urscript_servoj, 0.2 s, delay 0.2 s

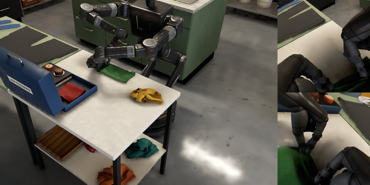R joints 109 21 -109 125 60 -102 158, 443 -85 18, 20 12 -97, 64 -76 3, 0, tips 16 36 125, 24 48 125, 7 54 126, -10 40 66, -21 39 59. L joints 93 5 -87 52 123 -71 -49, 532 -89 17, -26 -3 -97, 6 100 -5, 0, tips 15 -41 125, 25 -49 125, 7 -50 126, -10 -40 66, -21 -39 59. Torso joints 181. Base. Camera 1666 1048 1044, -65 -45 -61, -59 81 3
servoj([1.8955, 0.3662, -1.9079, 2.1730, 1.0524, -1.7866, 2.7555]) # right
rq_move(255) # right
set_thumb([0.016, 0.036, 0.125]) # right
set_index([0.024, 0.048, 0.125]) # right
set_middle([0.007, 0.054, 0.126]) # right
set_ring([-0.010, 0.040, 0.066]) # right
set_little([-0.021, 0.039, 0.059]) # right
servoj([1.6177, 0.0807, -1.5268, 0.9083, 2.1453, -1.2377, -0.8607]) # left
rq_move(255) # left
set_thumb([0.015, -0.041, 0.125]) # left
set_index([0.025, -0.049, 0.125]) # left
set_middle([0.007, -0.050, 0.126]) # left
set_ring([-0.010, -0.040, 0.066]) # left
set_little([-0.021, -0.039, 0.059]) # left
set_torso([0.181])
set_base([0.000, 0.000, 0.0000])

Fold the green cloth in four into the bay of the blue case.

servoj([1.8902, 0.3643, -1.9112, 2.1725, 1.0505, -1.7815, 2.7583]) # right
set_thumb([0.017, 0.056, 0.118]) # right
set_index([0.021, 0.039, 0.121]) # right
set_middle([0.005, 0.043, 0.121]) # right
set_ring([-0.010, 0.040, 0.063]) # right
set_little([-0.021, 0.039, 0.056]) # right
servoj([1.6151, 0.0811, -1.5296, 0.9053, 2.1431, -1.2398, -0.8618]) # left
set_thumb([0.017, -0.064, 0.116]) # left
set_index([0.021, -0.039, 0.121]) # left
set_middle([0.005, -0.039, 0.121]) # left
set_ring([-0.010, -0.040, 0.063]) # left
set_little([-0.021, -0.039, 0.057]) # left
set_base([0.000, 0.000, -0.0003])
